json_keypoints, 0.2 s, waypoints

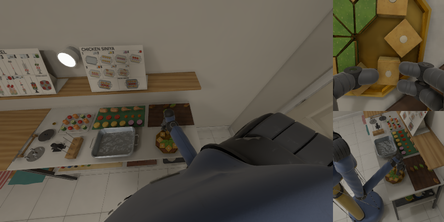R 535 -288 35, -1 0 -100, 96 28 -1, 28, tips 0 -26 158, 15 24 159, -15 24 159. Base. Head -29 52. Camera 120 -41 949, 54 -30 -78, -48 -88 0
{"arm": {"points": [536.0, -288.1, 155.3, 512.1, -294.4, 35.5, 558.2, -281.0, 35.2], "thumb": [0.0, -26.1, 158.3], "index": [15.2, 24.4, 159.5], "middle": [-15.2, 24.3, 159.5]}, "base": [0.0, 0.0, 0.000], "head": [-0.500, 0.900]}

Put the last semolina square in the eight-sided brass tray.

{"arm": {"points": [535.4, -287.6, 155.6, 518.7, -292.2, 35.6, 551.2, -282.5, 35.5], "thumb": [0.0, -24.1, 157.3], "index": [15.2, 22.4, 158.6], "middle": [-15.2, 22.3, 158.5]}, "head": [-0.498, 0.900]}
